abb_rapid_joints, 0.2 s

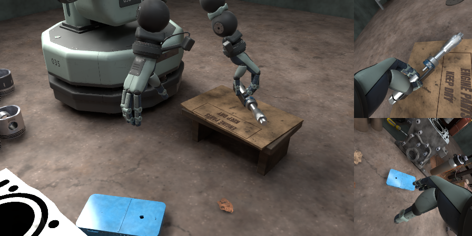R joints 134 24 21 98 58 -18 60, 507 -336 243, 10 25 -96, -1 -97 -25, 81, tips 12 -11 103, 18 89 104, 3 89 106, -10 90 102. L joints 110 -11 47 74 55 -4 45, 570 -19 175, 1 -32 -95, -72 -66 22, 12, tips 13 -25 104, 18 -47 105, 4 -52 104, -10 -51 102. Torso joints 20. Camera 970 -806 624, -54 66 -53, 77 64 0
T_ROB_R: MoveAbsJ [134.1,24.1,21.3,98.3,58.0,-17.9,59.5], vmax, fine, tool0;
T_ROB_R: g_MoveTo 80.6;
T_ROB_R: Set_thumb [12.1,-10.7,103.1];
T_ROB_R: Set_index [17.8,88.5,104.4];
T_ROB_R: Set_middle [3.3,89.0,105.7];
T_ROB_R: Set_ring [-10.3,90.4,102.3];
T_ROB_L: MoveAbsJ [110.4,-10.9,46.7,73.7,55.5,-4.4,44.8], vmax, fine, tool0;
T_ROB_L: g_MoveTo 12.1;
T_ROB_L: Set_thumb [13.4,-25.2,103.9];
T_ROB_L: Set_index [18.3,-47.5,105.2];
T_ROB_L: Set_middle [4.1,-52.3,104.1];
T_ROB_L: Set_ring [-9.9,-50.5,101.5];
Set_torso [20.1];

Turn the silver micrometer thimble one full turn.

T_ROB_R: MoveAbsJ [130.6,26.9,15.2,100.9,51.1,-1.5,51.5], vmax, fine, tool0;
T_ROB_R: Set_thumb [12.2,-10.9,103.6];
T_ROB_R: Set_index [18.1,88.7,104.7];
T_ROB_R: Set_middle [3.4,89.1,105.6];
T_ROB_R: Set_ring [-10.3,89.9,102.3];
T_ROB_L: MoveAbsJ [109.0,-12.0,45.8,72.2,55.6,-4.0,45.3], vmax, fine, tool0;
T_ROB_L: g_MoveTo 0.0;
T_ROB_L: Set_thumb [15.8,-57.7,88.7];
T_ROB_L: Set_index [16.0,-27.3,95.2];
T_ROB_L: Set_middle [4.3,-41.5,98.6];
T_ROB_L: Set_ring [-10.0,-47.5,100.5];
